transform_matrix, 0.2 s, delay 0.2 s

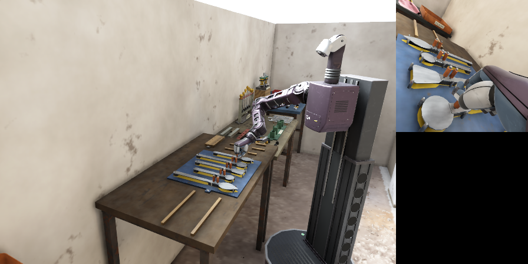R 439 -125 876, 27 20 -94, 93 18 31, 0, tips 29 55 86, 17 36 53, 5 34 54, -8 32 50, -19 32 46. Base. Camera 922 1104 1462, -20 -93 -32, -98 20 1
matrix: -0.228 0.935 0.273 0.439 0.964 0.178 0.196 -0.125 0.134 0.308 -0.942 0.876; gripper: 0.000; thumb: 0.029 0.055 0.086; index: 0.017 0.036 0.053; middle: 0.005 0.034 0.054; ring: -0.008 0.032 0.050; little: -0.019 0.032 0.046
base: 0.000 0.000 0.000

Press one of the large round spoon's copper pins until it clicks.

matrix: -0.227 0.934 0.274 0.446 0.964 0.177 0.196 -0.109 0.135 0.309 -0.941 0.863; little: -0.018 0.031 0.046
